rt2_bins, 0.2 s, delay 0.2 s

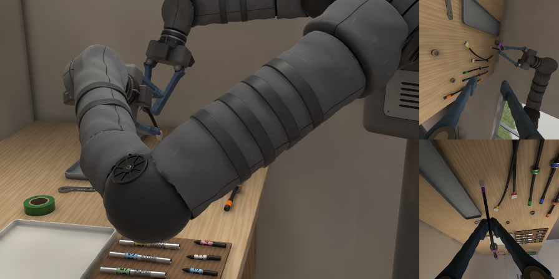R 694 -38 929, 0 50 -87, -97 -23 -13, 4. L 539 133 987, 30 -83 -47, 16 -44 88, 58. Camera -199 946 1295, 56 -76 -32, -81 -59 -1

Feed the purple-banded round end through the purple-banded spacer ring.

0 129 130 110 107 117 126 255 124 120 113 155 138 128 184
